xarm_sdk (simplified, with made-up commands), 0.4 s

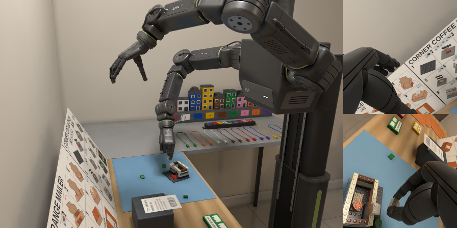R 384 -188 890, 1 -1 -100, 16 99 -1, 5, tips 13 26 105, 13 49 106, 5 38 53, -8 35 47, -18 35 43. L 568 -23 1250, 0 0 -100, -100 0 0, 81, tips 13 10 103, 18 -89 104, 3 -90 105, -11 -90 102, -24 -88 86. Base. Camera 697 898 1412, -27 -92 -29, -96 27 1
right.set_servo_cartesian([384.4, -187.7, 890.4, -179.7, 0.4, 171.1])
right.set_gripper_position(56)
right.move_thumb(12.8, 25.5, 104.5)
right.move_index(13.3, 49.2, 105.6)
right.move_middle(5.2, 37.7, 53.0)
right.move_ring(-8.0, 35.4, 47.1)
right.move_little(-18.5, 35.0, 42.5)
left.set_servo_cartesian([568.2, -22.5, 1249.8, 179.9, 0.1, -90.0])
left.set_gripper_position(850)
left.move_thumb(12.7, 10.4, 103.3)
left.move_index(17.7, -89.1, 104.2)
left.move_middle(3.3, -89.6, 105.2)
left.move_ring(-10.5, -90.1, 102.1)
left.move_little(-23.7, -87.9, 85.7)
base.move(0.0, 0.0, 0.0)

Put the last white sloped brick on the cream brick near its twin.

right.set_servo_cartesian([362.1, -164.3, 871.9, -179.9, 0.1, 193.2])
right.set_gripper_position(0)
right.move_thumb(13.8, 36.0, 101.4)
right.move_index(14.9, 39.1, 102.2)
right.move_ring(-8.1, 34.7, 47.8)
right.move_little(-18.2, 35.0, 42.4)
left.set_servo_cartesian([568.3, -22.5, 1249.8, 179.8, 0.1, -90.0])
base.move(0.2, 0.0, 0.0)
